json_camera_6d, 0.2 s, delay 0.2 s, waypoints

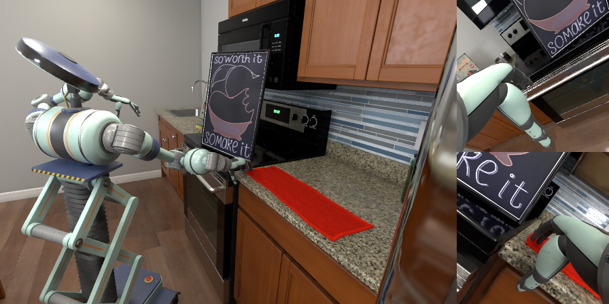R 67 109 1175, 37 72 59, 69 -64 35, 82, tips 15 -2 125, 24 94 126, 7 95 126, -10 40 66. L -570 -200 1405, 12 91 40, -84 30 -45, 96, tips 15 12 123, 21 -106 124, 4 -106 125, -13 -107 122. Camera 1388, 3 -95 -32
{"right": {"position": [0.067, 0.109, 1.175], "rotation": [-0.627, -0.274, 0.729, 0.687, -0.635, 0.352], "gripper": 0.082, "thumb": [0.015, -0.002, 0.125], "index": [0.024, 0.094, 0.126], "middle": [0.007, 0.095, 0.126], "ring": [-0.010, 0.040, 0.066]}, "left": {"position": [-0.570, -0.200, 1.405], "rotation": [0.528, 0.284, -0.800, -0.841, 0.305, -0.447], "gripper": 0.096, "thumb": [0.015, 0.012, 0.123], "index": [0.021, -0.106, 0.124], "middle": [0.004, -0.106, 0.125], "ring": [-0.013, -0.107, 0.122]}}

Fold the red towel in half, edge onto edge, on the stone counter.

{"right": {"position": [0.067, 0.118, 1.177], "rotation": [-0.628, -0.277, 0.728, 0.685, -0.641, 0.346], "gripper": 0.082, "thumb": [0.015, -0.002, 0.125], "index": [0.024, 0.095, 0.126], "middle": [0.007, 0.095, 0.126], "ring": [-0.010, 0.040, 0.066]}, "left": {"position": [-0.570, -0.200, 1.406], "rotation": [0.528, 0.284, -0.800, -0.841, 0.305, -0.447], "gripper": 0.096, "thumb": [0.015, 0.012, 0.123], "index": [0.021, -0.106, 0.124], "middle": [0.004, -0.106, 0.125], "ring": [-0.013, -0.107, 0.122]}}
